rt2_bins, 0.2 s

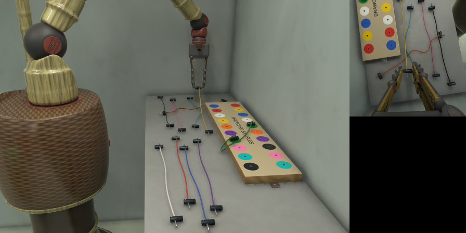R 656 142 99, -11 -25 -96, -92 40 0, 28. Base. Camera 56 -1056 475, 35 86 -37, 93 -37 0

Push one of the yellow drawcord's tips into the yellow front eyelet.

0 117 95 156 121 129 146 204 128 128 128
